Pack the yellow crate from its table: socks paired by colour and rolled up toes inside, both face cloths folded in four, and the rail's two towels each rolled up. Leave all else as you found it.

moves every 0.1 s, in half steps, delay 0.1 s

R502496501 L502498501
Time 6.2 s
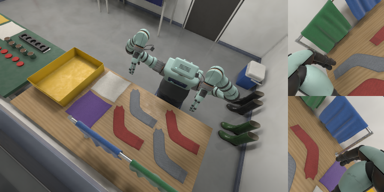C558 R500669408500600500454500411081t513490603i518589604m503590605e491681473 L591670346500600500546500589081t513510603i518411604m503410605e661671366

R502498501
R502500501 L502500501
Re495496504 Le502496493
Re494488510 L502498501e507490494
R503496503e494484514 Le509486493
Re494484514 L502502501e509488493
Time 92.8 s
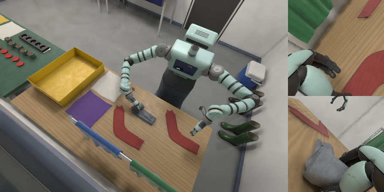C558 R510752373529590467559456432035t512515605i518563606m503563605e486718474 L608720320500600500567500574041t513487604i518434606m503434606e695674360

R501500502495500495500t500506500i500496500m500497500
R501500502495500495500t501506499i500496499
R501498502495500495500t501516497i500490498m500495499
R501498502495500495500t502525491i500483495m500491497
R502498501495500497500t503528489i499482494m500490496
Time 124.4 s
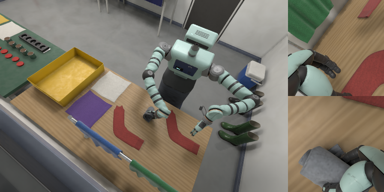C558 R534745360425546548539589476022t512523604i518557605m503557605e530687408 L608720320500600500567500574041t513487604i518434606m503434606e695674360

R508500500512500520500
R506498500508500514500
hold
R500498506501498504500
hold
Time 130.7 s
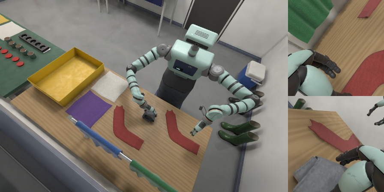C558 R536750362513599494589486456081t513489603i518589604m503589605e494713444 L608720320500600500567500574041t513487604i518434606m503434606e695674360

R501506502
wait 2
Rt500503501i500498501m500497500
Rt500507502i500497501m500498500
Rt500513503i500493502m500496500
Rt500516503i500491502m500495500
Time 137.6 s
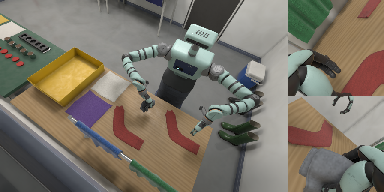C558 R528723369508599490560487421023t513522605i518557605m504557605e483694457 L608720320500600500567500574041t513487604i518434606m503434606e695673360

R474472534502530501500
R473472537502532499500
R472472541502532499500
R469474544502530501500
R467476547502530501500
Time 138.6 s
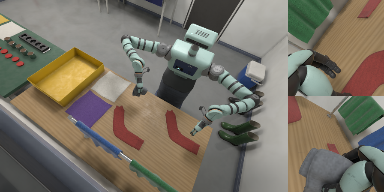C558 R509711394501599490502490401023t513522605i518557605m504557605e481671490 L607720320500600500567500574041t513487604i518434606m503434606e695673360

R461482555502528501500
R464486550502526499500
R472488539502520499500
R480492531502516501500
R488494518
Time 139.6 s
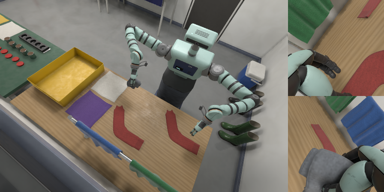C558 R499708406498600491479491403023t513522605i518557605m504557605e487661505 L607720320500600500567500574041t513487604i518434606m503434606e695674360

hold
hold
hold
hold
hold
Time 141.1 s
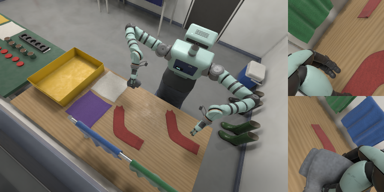C558 R499707406498600492479491403023t513522605i518557605m504557605e487661505 L607720320500600500567500574041t513487604i518434606m503434606e694673360

B502496500
B503494500
B503493500
B503493500
B504492500
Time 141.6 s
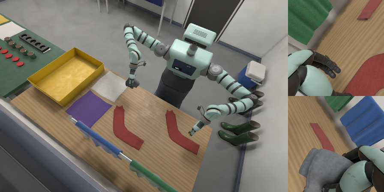C558 R496708406498600492479491403023t513522605i518557605m504557605e485661505 L604720320500600500567500574041t513487604i518434606m503434606e692674360

B504491500
B504491500
B504491500
B504490500
B504491500
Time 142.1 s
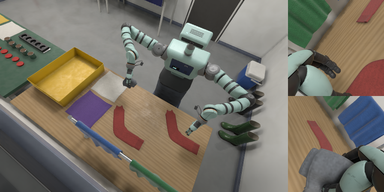C558 R490707406498600492479491403023t513522605i518557605m504557605e478661505 L598720321500600500567500574041t513487604i518434606m503434606e685674360

B504492500
B504492500
B503493500
B502494500
B502495500
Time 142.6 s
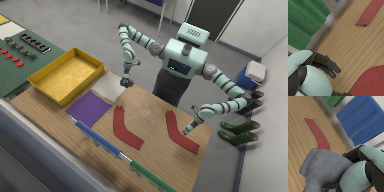C558 R485708407498600492479491403023t513522605i518557605m504557605e474661506 L594720321500600500567500574041t513487604i518434606m503434606e681673360

hold
B501498500
hold
hold
B501498500
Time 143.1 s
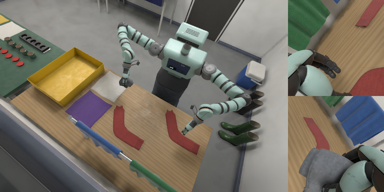C558 R484708407498600492479491403023t513522605i518557605m504557605e473661506 L593720321500600500567500574041t513487604i518434606m503434606e680673360

B502496500
B502495500
B503494500
B503493500
B503492500
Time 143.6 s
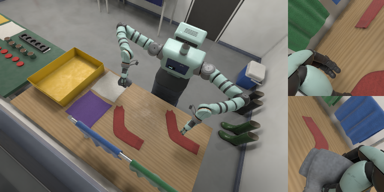C558 R481707407498600491479491403023t513522605i518557605m504557605e470661506 L590720321500600500567500574041t513487604i518434606m503434606e677674361

B504492500
B505491500
B504491500
B504491500
B504491500
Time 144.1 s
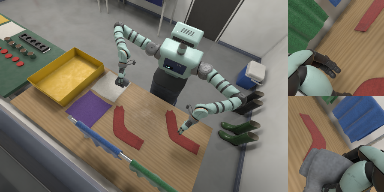C558 R476708407498600492479491403023t513522605i518557605m504557605e464661506 L584720321500600500567500574041t513487604i518434606m503434606e671674361

B504491500
B504492500
B503493500
B503494500
B502495500
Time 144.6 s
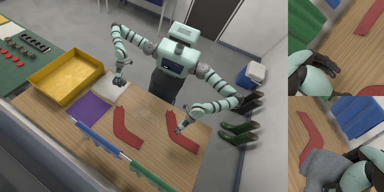C558 R471708407498600491479491403023t513522605i518557605m504557605e459661506 L579720322500600500567500574041t513487604i518434606m503434606e667674361

B502496500
B501497500
hold
hold
B501498500
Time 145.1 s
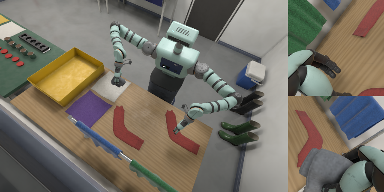C558 R470708408498600491479491403023t513522605i518557605m504557605e458661507 L578720322500600500567500574041t513487604i518434606m503434606e665673361

B502497500
B502496500
B502494500
B503493500
B504492500
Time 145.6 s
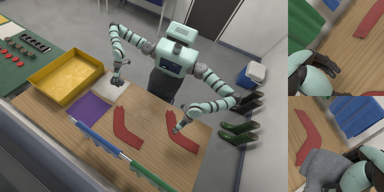C558 R467707408498600492479491403023t513522605i518557605m504557605e455661507 L575720322500600500567500574041t513487604i518434606m503434606e662674361

B504492500
B504491500
B504491500
B504491500
B504491500
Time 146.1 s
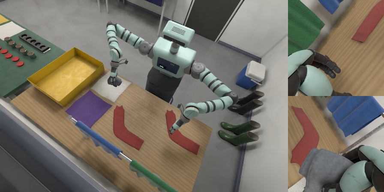C558 R461708408498600492479491403023t513522605i518557605m504557605e450661507 L570720322500600500567500574041t513487604i518434606m503434606e657673362

B504491500
B504492500
B503493500
B503494500
B503494500
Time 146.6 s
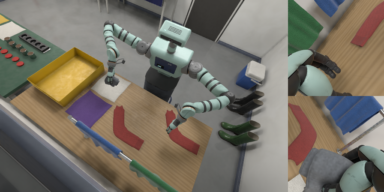C558 R457708408498600491479491403023t513522605i518557605m504557605e445661507 L565720322500600500567500574041t513487604i518434606m503434606e652673362

B502496500
B501497500
hold
hold
B501498500
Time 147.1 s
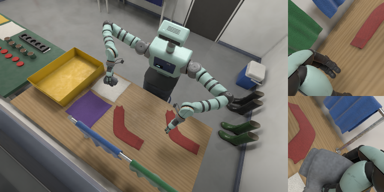C558 R455708408498600491479491403023t513522605i518557605m504557605e444661507 L563720323500600500567500574041t513487604i518434606m503434606e651673362

B502496500
B502495500
B503494500
B504492500
B504491500
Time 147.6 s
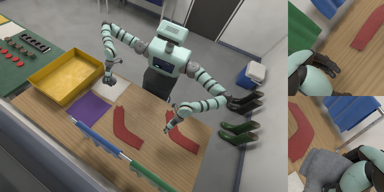C558 R452707408498600492479491403023t513522605i518557605m504557605e440661507 L560720323500600500567500574041t513487604i518434606m503434606e647674362

B504491500
B504491500
B503492500
B503493500
B503494500
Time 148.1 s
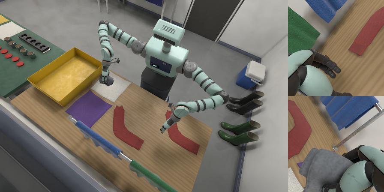C558 R447708409498600491479491403023t513522605i518557605m504557605e435661508 L555720323500600500567500574041t513487604i518434606m503434606e642673362

B502495500
hold
B501499500
hold
hold
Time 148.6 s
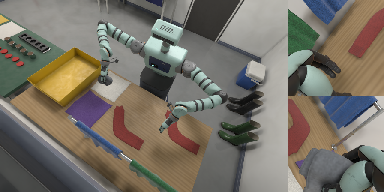C558 R445707409498600491479491403023t513522605i518557605m504557605e434661508 L554720323500600500567500574041t513487604i518434606m503434606e641673362

hold
hold
R483494515500502500500
R464492527500506500500
R450490537500508500500
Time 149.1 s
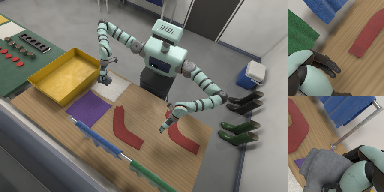C558 R442707410498600492478491403023t513522605i518557605m504557605e435660509 L554720323500600500567500574041t513487604i518434606m503434606e641674362

R442488545500510500500
R435490550500512500500
R433492550501512502500
R435492550501512502500
R439494548500512500500
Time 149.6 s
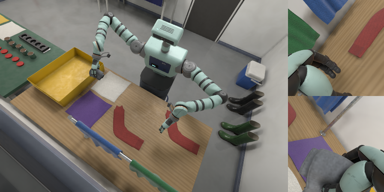C558 R423705424497600492467491406023t513522605i518557605m504557605e446650521 L554720323500600500567500574041t513487604i518434606m503434606e641674362

R443494547500512500500
R445494547501512502500
R447496546501510502500
R448498546500510500500
R452502543500510500500
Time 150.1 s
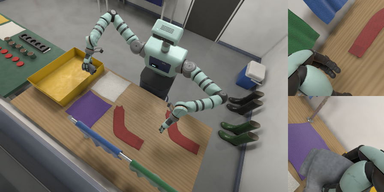C558 R409705435497600492459491409023t513522605i518557605m504557605e450648525 L554720323500600500567500574041t513487604i518434606m503434606e641674362

R456506542502508501500
R458512541502508501500
R458518541500508500500
R460522542500508500500
R464526541501508502500
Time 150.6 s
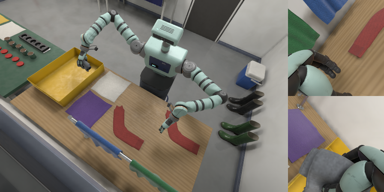C558 R395710447497600492451492413023t513522605i518557605m504557605e450650527 L554720323500600500567500574041t513487604i518434606m503434606e641674362

R469526536501506502500
R475526530501506502500
R480522524500506500500
R486514518
R495506512501502502500
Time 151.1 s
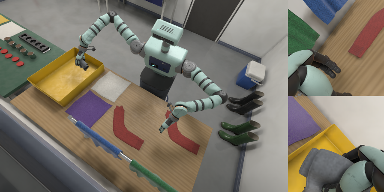C558 R388717454496600492447491415023t513522605i518557605m504557605e449652527 L554720323500600500567500574041t513487604i518434606m503434606e641674362

hold
hold
hold
hold
hold
